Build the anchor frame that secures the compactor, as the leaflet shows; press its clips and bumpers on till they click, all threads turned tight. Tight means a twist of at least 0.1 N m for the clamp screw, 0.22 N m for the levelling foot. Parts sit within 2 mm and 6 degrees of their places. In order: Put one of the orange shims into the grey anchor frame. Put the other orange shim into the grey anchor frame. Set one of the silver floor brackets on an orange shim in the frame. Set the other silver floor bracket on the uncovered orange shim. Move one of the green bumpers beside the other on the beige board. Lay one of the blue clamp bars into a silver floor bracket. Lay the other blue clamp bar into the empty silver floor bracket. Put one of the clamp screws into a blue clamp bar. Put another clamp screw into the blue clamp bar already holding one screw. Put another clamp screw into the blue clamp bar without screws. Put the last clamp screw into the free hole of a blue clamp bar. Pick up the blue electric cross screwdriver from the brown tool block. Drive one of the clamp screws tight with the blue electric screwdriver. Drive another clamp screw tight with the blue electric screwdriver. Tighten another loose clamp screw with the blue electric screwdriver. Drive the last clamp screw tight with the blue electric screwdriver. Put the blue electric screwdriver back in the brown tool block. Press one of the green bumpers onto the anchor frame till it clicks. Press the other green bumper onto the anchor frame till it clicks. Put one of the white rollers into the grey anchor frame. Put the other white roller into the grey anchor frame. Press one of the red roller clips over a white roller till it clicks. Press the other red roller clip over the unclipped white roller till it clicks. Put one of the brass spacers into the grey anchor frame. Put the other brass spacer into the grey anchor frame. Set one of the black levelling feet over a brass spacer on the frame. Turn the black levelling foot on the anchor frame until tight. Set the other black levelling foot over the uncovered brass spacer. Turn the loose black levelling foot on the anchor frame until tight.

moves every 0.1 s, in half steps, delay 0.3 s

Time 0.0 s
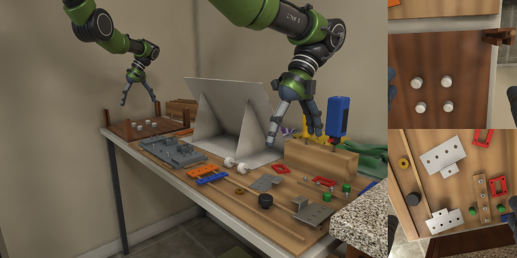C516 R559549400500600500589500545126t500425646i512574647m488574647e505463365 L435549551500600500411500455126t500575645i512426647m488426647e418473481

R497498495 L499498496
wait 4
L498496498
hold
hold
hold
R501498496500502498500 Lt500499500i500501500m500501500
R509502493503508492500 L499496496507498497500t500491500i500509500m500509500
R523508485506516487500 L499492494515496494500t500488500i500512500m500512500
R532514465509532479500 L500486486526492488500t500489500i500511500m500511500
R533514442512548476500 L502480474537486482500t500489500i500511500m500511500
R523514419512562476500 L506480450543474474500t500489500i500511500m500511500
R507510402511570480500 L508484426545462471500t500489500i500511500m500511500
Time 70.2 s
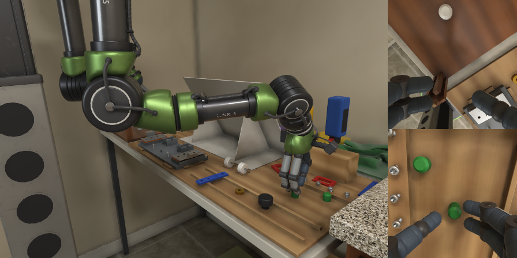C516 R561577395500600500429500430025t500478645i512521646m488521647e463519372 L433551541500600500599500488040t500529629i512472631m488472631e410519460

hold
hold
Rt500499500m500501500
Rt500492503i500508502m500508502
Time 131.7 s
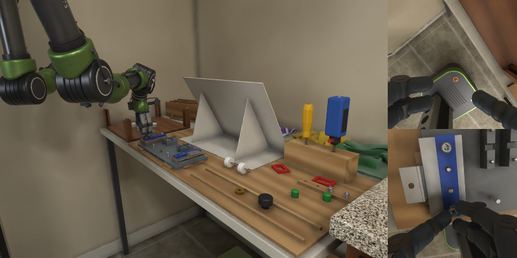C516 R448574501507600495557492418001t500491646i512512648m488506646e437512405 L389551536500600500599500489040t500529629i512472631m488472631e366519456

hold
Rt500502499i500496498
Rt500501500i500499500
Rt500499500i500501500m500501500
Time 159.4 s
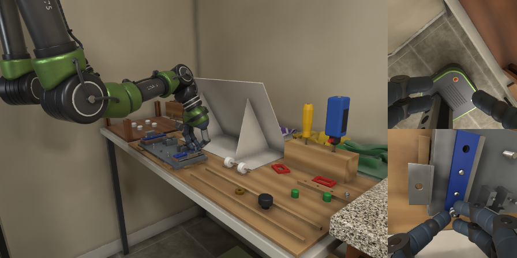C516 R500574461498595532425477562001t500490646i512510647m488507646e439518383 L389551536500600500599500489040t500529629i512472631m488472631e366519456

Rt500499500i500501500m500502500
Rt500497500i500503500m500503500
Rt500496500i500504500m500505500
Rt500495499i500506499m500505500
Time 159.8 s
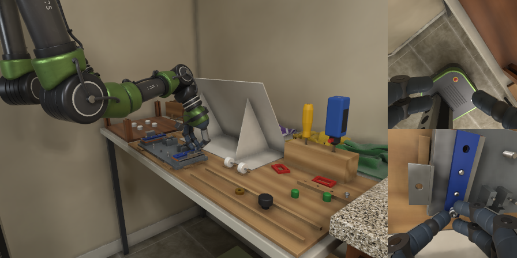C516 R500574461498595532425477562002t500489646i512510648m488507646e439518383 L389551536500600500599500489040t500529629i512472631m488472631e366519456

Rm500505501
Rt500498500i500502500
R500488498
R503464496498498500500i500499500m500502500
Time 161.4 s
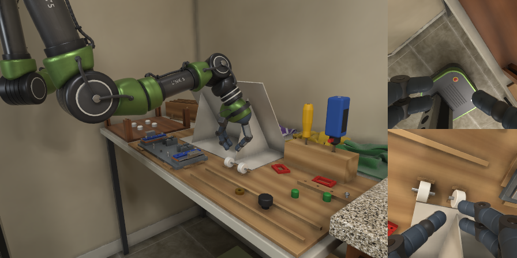C516 R533568434497597522413487548014t500484646i512515647m488515646e449516382 L389551536500600500599500489040t500529629i512472631m488472631e366519456

R622502396485478494500
R622502396485478494500
R621502398487478494500
R621502398486480496500
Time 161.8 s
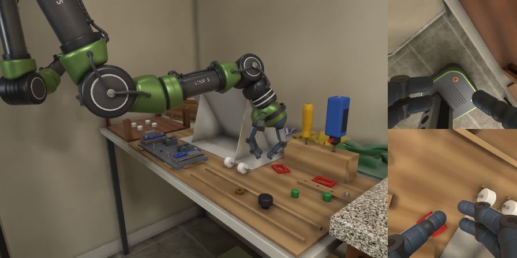C516 R553569418498599514407492537014t500484646i512515647m488515646e460513382 L389551536500600500599500489040t500529629i512472631m488472631e366519456

R621504400486480496500
R617510401486482496500
R598520416488486496500
R566532442492490497500
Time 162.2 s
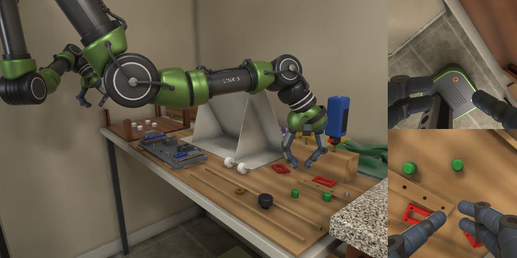C516 R572569402498600507404497526014t500484646i512515647m488515646e475507380 L389551536500600500599500489040t500529629i512472631m488472631e366519456

R533536469
R510526487
hold
hold
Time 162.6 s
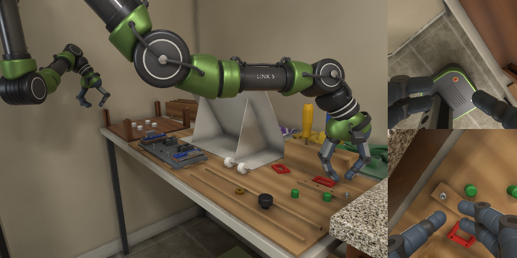C516 R588573390499600501402499519014t500484646i512515647m488515646e488499378 L389551536500600500599500489040t500529629i512472631m488472631e366519456

hold
hold
hold
hold
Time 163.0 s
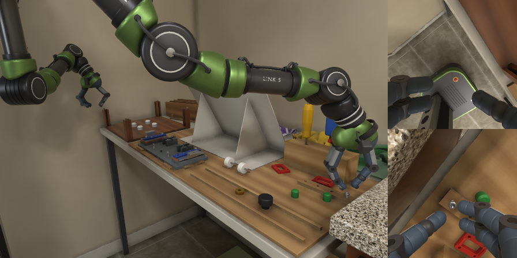C516 R588576389500600500402500518014t500484646i512515647m488515646e488498378 L389551536500600500599500489040t500529629i512472631m488472631e366519456

hold
R496496501
hold
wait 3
R498512500
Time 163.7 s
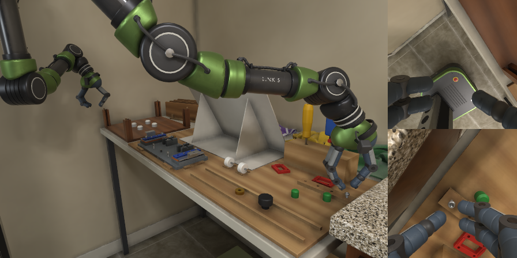C516 R588576389500600500402500518014t500484646i512515647m488515646e488498379 L389551536500600500599500489040t500529629i512472631m488472631e366519456

R498526498
R498532498
R498528498
R498518500
hold
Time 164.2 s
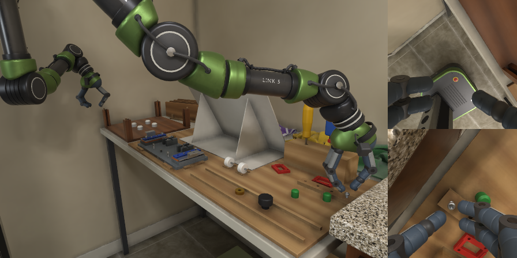C516 R588579389500600500402500518014t500484646i512515647m488515646e489497379 L389551536500600500599500489040t500529629i512472631m488472631e366519456

hold
hold
hold
Rt500506500i500495500m500496500
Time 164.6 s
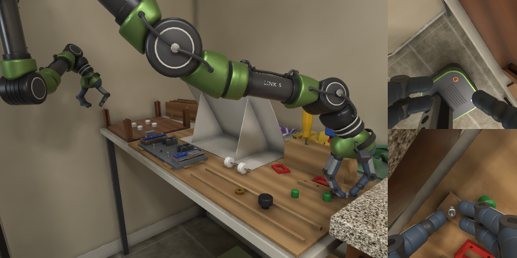C516 R588581389500600500402500518014t500484646i512515647m488515646e490496379 L389551536500600500599500489040t500529629i512472631m488472631e366519456

hold
Rt500506500i500494500m500496500
Rt500506500i500494500m500495500
Rt500500499i500499499
Rm500495500
Rt500503499i500496499m500500499
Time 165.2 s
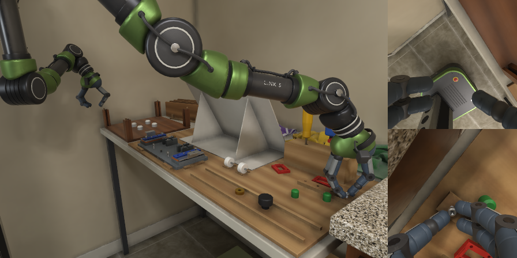C516 R588581389500600500402500518005t500489646i512511647m488511646e490496379 L389551536500600500599500489040t500529629i512472631m488472631e366519456

Rt500506499i500495499m500499499
hold
hold
hold
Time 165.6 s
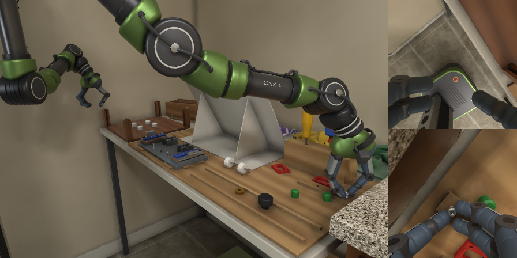C516 R588581389500600500402500518002t500490646i512511647m488507646e490496379 L389551536500600500599500489040t500529629i512472631m488472631e366519456

R494472501
R485450506500502500500
R451440529500506500500
R408450554500512500500
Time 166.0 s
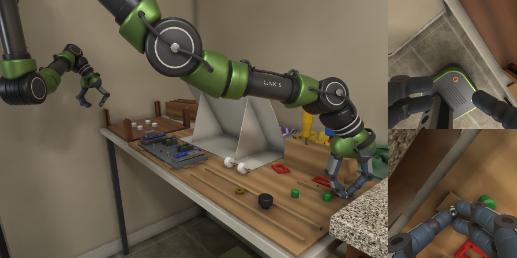C516 R588581389500600500402500518001t500491646i512511648m488507646e490497379 L389551536500600500599500489040t500529629i512472631m488472631e366519456

R375466575500516500500
R359476585500518500500
R352482588500520500500
R352486588500520502500
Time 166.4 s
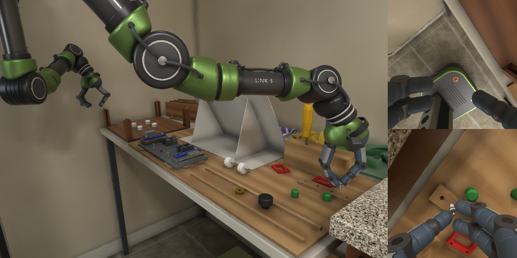C516 R581573394500600500402500522001t500491646i512512648m488507646e477506380 L389551536500600500599500489040t500529629i512472631m488472631e366519456

R352488588500522502500
R354488588500522502500
R354488588500524502500
R354488588500524500500
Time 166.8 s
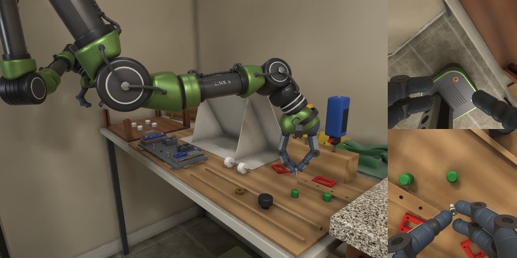C516 R558570408501600500405501531001t500491646i512512648m488507646e459514381 L389551536500600500599500489040t500529629i512472631m488472631e366519456

R352488588500524500500
R352488588500524500500
R354488588500522502500
R354488588500522502500
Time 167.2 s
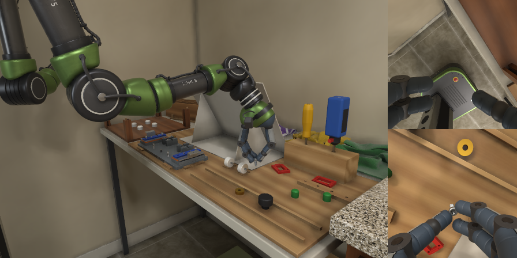C516 R536568422501600500410501543001t500491646i512512648m488507646e446517381 L389551536500600500599500489040t500529629i512472631m488472631e366519456

R354490590502522502500
R354490590502520502500
R357494587502520502500t500503499i500493497
R366500580500518502500
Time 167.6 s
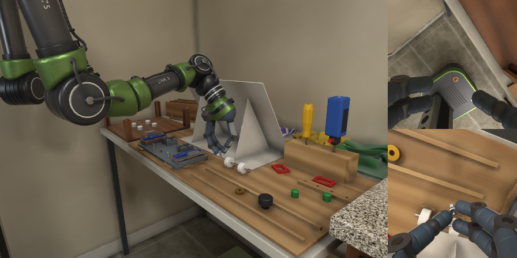C516 R513567436501600500416501554001t500491646i512512648m488507646e440518381 L389551536500600500599500489040t500529629i512472631m488472631e366519456

R397518561500514502500
R435534538
R469532517
hold
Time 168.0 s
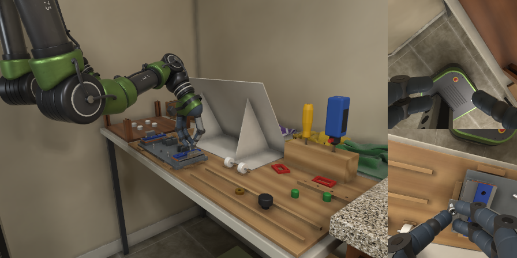C516 R491566449501600500422501562001t500491646i512511648m488507646e437518384 L389551536500600500599500489040t500529629i512472631m488472631e366519456

R496508499
hold
hold
hold
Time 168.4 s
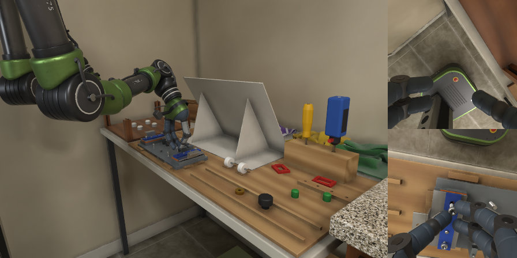C516 R485570453500600500423500564001t500491646i512511647m488507646e437518385 L389551536500600500599500489040t500529629i512472631m488472631e366519456

hold
hold
R503500496
hold
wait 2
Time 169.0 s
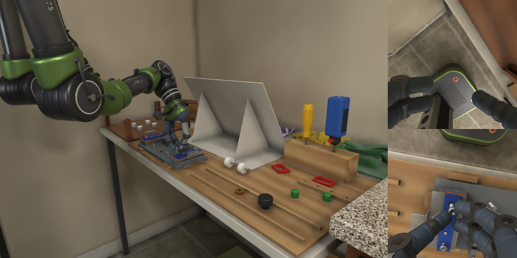C516 R485571453500600500423500564001t500491646i512511647m488507646e437518385 L389551536500600500599500489040t500529629i512472631m488472631e366519456

hold
R500500498505500507500
R502502498508500513500
R505504497508500513500
R503508496
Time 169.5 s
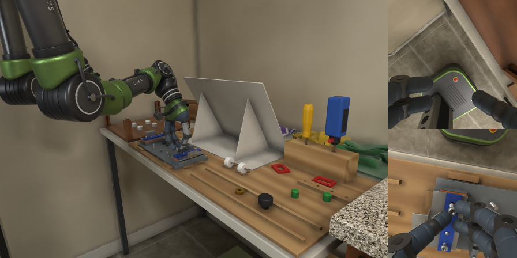C516 R485571452499600500423499564001t500491646i512511647m488507646e437518385 L389551536500600500599500489040t500529629i512472631m488472631e366519456

R500510498
R498512498
R498510498
R498510498
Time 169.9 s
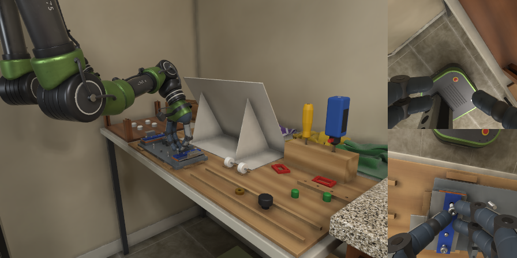C516 R486572452494600504424493564001t500491646i512511647m488507646e437518384 L389551536500600500599500489040t500529629i512472631m488472631e366519456

R500510498
R500508498
hold
hold
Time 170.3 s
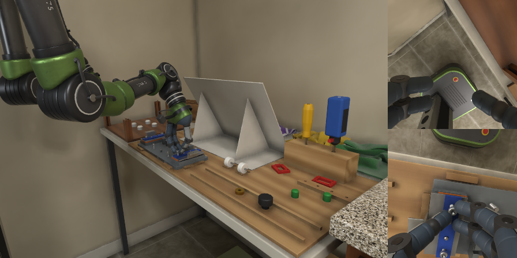C516 R486574452493600504423493564001t500491646i512511647m488507646e437518384 L389551536500600500599500489040t500529629i512472631m488472631e366519456

R498500498
hold
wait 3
Rt500502499i500497499
Rt500501500i500499500
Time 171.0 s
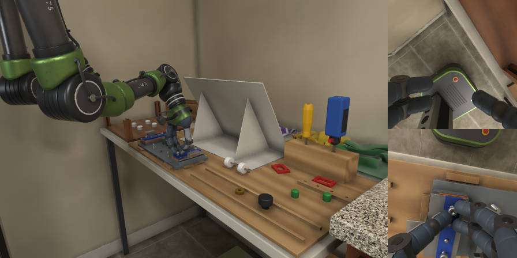C516 R486574452494600504423493564001t500491646i512511647m488507646e437518384 L389551536500600500599500489040t500529629i512472631m488472631e366519456

Rt500499500i500501500m500502500
Rt500497500i500502500m500503500
Rt500495500i500503499m500505500
Rt500492499i500505499m500506500
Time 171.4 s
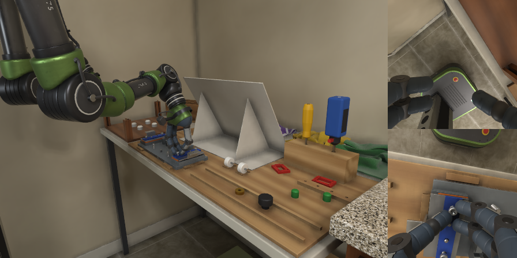C516 R486574452494600504423493564002t500491646i512513648m488507646e437518384 L389551536500600500599500489040t500529629i512472631m488472631e366519456

Ri500503499
Ri500500499m500503501
R500494498t500499500m500502501
R500484498t500501500
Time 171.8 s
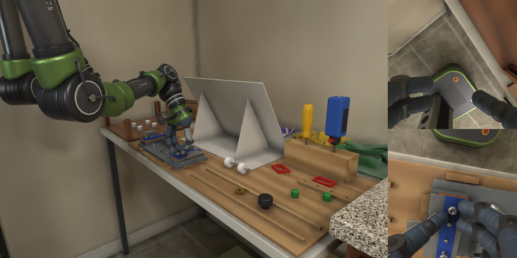C516 R486574452494600504424493564014t500484645i512517647m488513646e437518384 L389551536500600500599500489040t500529629i512472631m488472631e366519456

R500474498i500499500
R498464498
R498466498t500501500
hold
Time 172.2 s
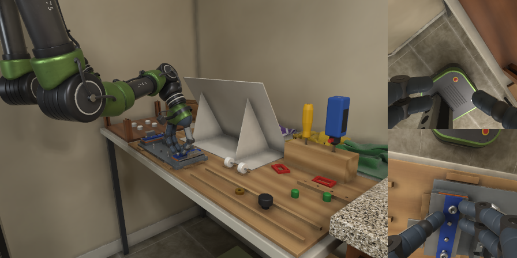C516 R486573452494600504424493564015t500483645i512515646m488514646e437518384 L389551536500600500599500489040t500529629i512472631m488472631e366519456

hold
hold
hold
R503486494509512497500t500496500i500504500m500504500
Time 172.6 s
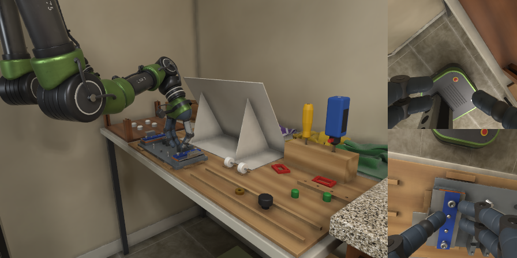C516 R486569452494600504424493564014t500484645i512515646m488514646e437518384 L389551536500600500599500489040t500529629i512472631m488472631e366519456

R508472489519524493500t500488500i500512500m500513500
R518462477537540486500t500480500i500520500m500520500
R526458466550552480500t500481500i500519500m500519500
R533460455559560475500m500513500
R540460452563564475500
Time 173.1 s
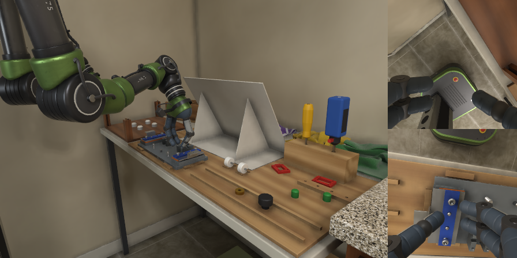C516 R487566452496599510428490569028t500477645i512522647m488522647e436518381 L389551537500600500599500489040t500529629i512472631m488472631e366519456

R547458447559572483500
R551456445554578492500
R555454444548584502500
R555454446545586507500
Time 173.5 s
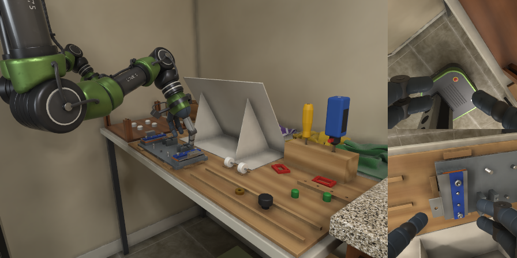C516 R493560446516591538450474583059t500461645i512537646m488537647e428519367 L389551536500600500599500489040t500529629i512472631m488472631e366519456

R557454446545586511500
R557454446542586515500
R561456449542586519500
R564458453539586520500
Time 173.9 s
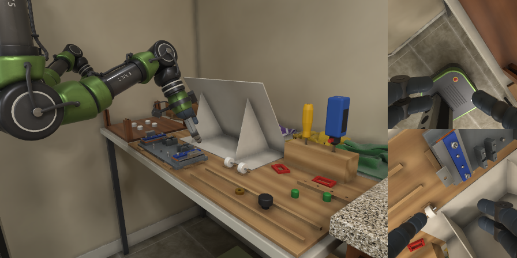C516 R502553438535579550489451586060t500461645i512538646m488538647e424519363 L389551536500600500599500489040t500529629i512472631m488472631e366519456

R567460460541586523500
R570462467541586525500
R571464471542586527500
R573466473542584527500
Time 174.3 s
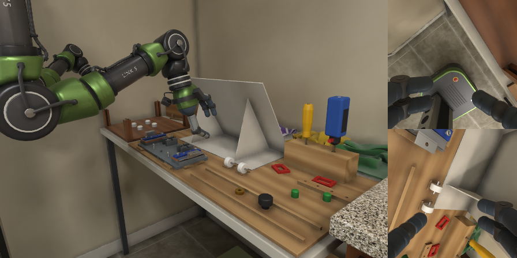C516 R512546431551573546532434568060t500461645i512538646m488538647e426519366 L389551536500600500599500489040t500529629i512472631m488472631e366519456

R575466475545584525500
R575468475545582523500
R574468477547582524500
R574468477547582524500
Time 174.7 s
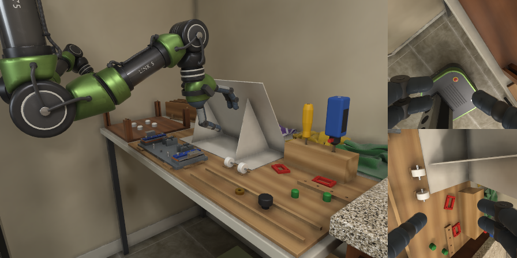C516 R524540426560571537565430528060t500461645i512538646m488538647e433519371 L389551536500600500599500489040t500529629i512472631m488472631e366519456

R574468477549582524500
R574468477549582526500
R574468477546582528500
R574466479546582532500
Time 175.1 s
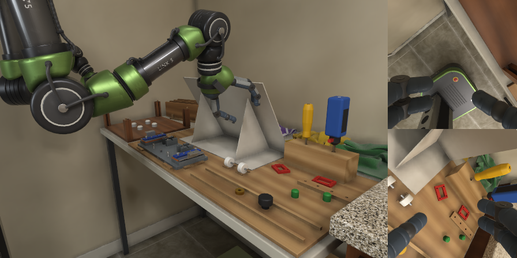C516 R536536423565571526576438479060t500461645i512538646m488538647e441519374 L389551536500600500599500489040t500529629i512472631m488472631e366519456

R572466479541580537500
R572466479538580540500
R574468481533580546500
R574470483529580549500
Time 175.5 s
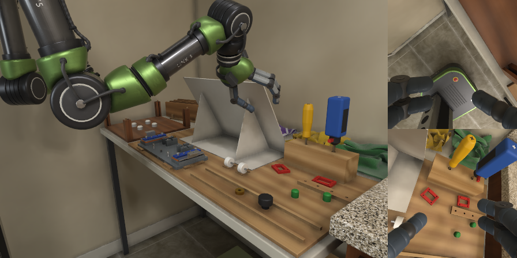C516 R548531420563576516564461434060t500461645i512538646m488538647e451517375 L389551536500600500599500489040t500529629i512472631m488472631e366519456

R575470488524578552500
R574472493520578554500
R575474500514578555500
R576476504510582552500
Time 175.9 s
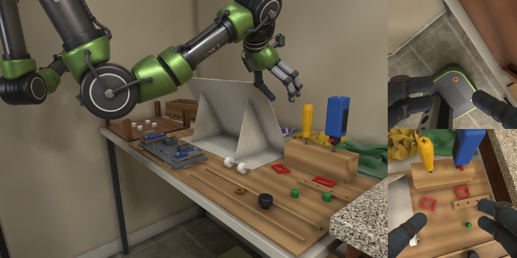C516 R559526417547588506535488407060t500461645i512538646m488538647e466512378 L389551536500600500599500489040t500529629i512472631m488472631e366519456

R579478510509584546500
R583480515508588540500
R588480522506592527500
R591482525505594519500
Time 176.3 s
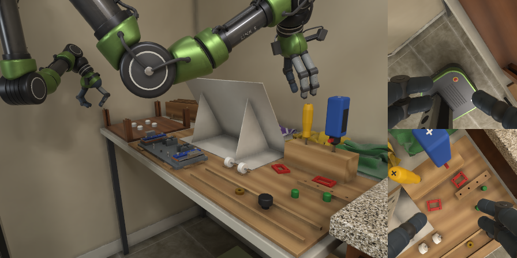C516 R571523417520598499494500400060t500461645i512538646m488538647e484501382 L389551536500600500599500489040t500529629i512472631m488472631e366519456

R595484527505596509500
R593488525505592505500
R574504520504572501500
R548518514502550498500
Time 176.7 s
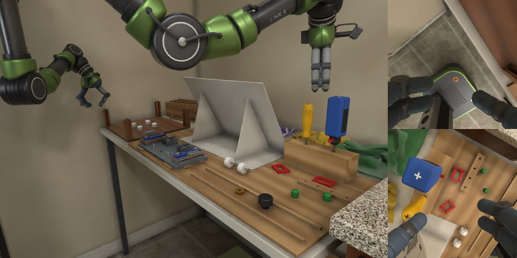C516 R585520420502600497447498415060t500461645i512538646m488538647e496489386 L389551536500600500599500489040t500529629i512472631m488472631e366519456

R523522506
R508514503500512498500
R500506500500504498500
hold
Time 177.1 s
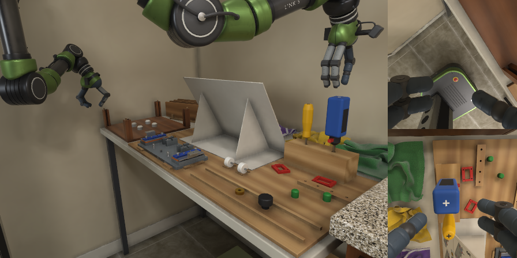C516 R596521423499600499419498441060t500461645i512538646m488538647e501482390 L389551536500600500599500489040t500529629i512472631m488472631e366519456

hold
hold
hold
hold
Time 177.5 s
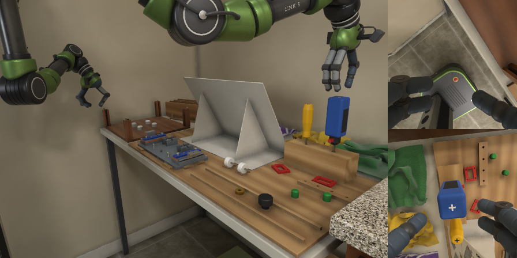C516 R597523423499600499417499444060t500461645i512538646m488538647e501483390 L389551536500600500599500489040t500529629i512472631m488472631e366519456

R496498499
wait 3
R496518499
R496542499500498498500
R494576497
R496600497
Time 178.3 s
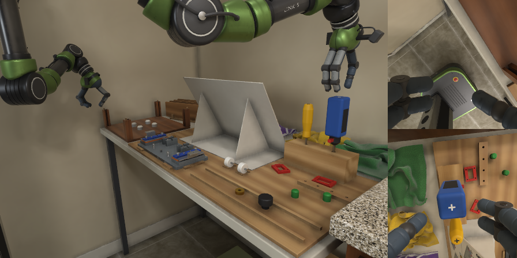C516 R597523423500600499417499444060t500461645i512538646m488538647e501483390 L389551536500600500599500489040t500529629i512472631m488472631e366519456

R498614498
R498616498
R496598497
R496574497
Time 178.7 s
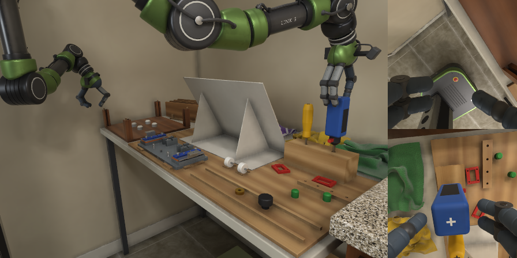C516 R597537423500600499418499443060t500461645i512538646m488538647e499485389 L389551536500600500599500489040t500529629i512472631m488472631e366519456

R496544497
hold
hold
hold
